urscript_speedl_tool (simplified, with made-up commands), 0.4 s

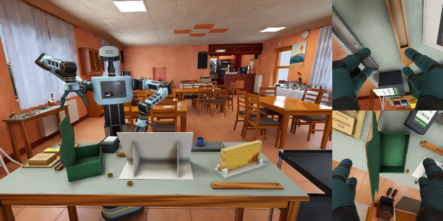R -570 190 975, 0 100 0, 92 0 38, 112, tips 19 -66 131, 19 66 131, -19 66 131, -19 -66 131. L -195 449 1081, -21 97 8, -33 1 -94, 55, tips 19 36 131, 19 -35 131, -19 -35 131, -19 35 131. Base. Camera 590, 0 24 97, 100 2 0

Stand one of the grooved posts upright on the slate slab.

right: speedl(in_tool([0.000, 0.002, 0.000, 0.00, 0.00, 0.00]), a=5)
right: rq_move(0)
right: set_thumb([0.000, 0.000, 0.000])
right: set_index([0.000, 0.000, 0.000])
right: set_middle([0.000, 0.000, 0.000])
right: set_ring([0.000, 0.000, 0.000])
left: speedl(in_tool([0.150, 0.031, 0.064, -0.16, -0.20, -0.50]), a=5)
left: rq_move(129)
left: set_thumb([0.000, 0.000, 0.000])
left: set_index([0.000, 0.000, 0.000])
left: set_middle([0.000, 0.000, 0.000])
left: set_ring([0.000, 0.000, 0.000])
set_base([0.000, 0.000, 0.000])
